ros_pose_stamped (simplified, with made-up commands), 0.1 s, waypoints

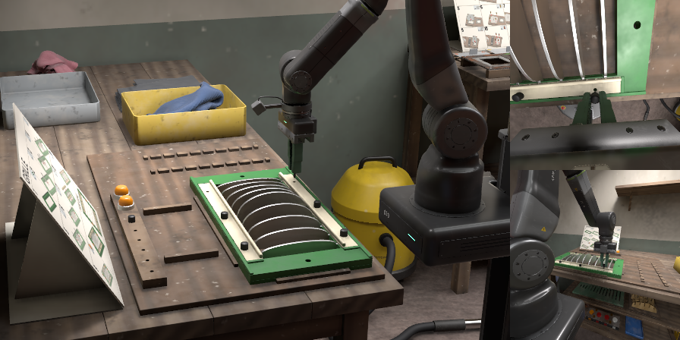R 371 -147 935, 0 0 -100, 1 -100 0, 13. Base. Camera 968 1551 1625, -26 -89 -36, -96 28 0
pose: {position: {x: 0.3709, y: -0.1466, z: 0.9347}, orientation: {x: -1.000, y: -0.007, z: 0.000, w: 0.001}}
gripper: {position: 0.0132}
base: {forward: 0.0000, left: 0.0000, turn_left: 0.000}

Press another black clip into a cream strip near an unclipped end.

pose: {position: {x: 0.3708, y: -0.1472, z: 0.9204}, orientation: {x: -1.000, y: -0.002, z: 0.001, w: -0.003}}
gripper: {position: 0.0002}
base: {forward: 0.0006, left: -0.0003, turn_left: 0.001}
